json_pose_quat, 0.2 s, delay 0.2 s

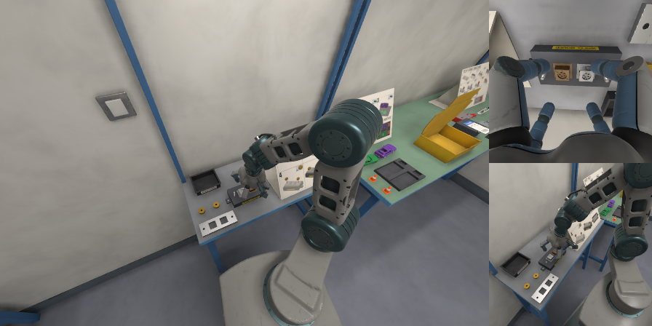R 475 15 99, 29 0 -96, 52 84 16, 89, tips 0 -54 158, 54 0 157, 0 54 158, -53 0 157. Base. Camera 18 145 760, 66 -15 -74, -23 -97 0
{"arm": {"position": [0.475, 0.015, 0.099], "rotation": [0.139, 0.279, 0.949, 0.041], "gripper": 0.089, "thumb": [0.000, -0.054, 0.158], "index": [0.054, 0.000, 0.157], "middle": [0.000, 0.054, 0.158], "ring": [-0.053, 0.000, 0.157]}, "base": [0.000, 0.000, 0.000]}

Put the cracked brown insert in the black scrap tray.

{"arm": {"position": [0.486, -0.002, 0.100], "rotation": [0.155, 0.279, 0.947, 0.045], "thumb": [0.000, -0.055, 0.158], "middle": [0.000, 0.053, 0.157]}}
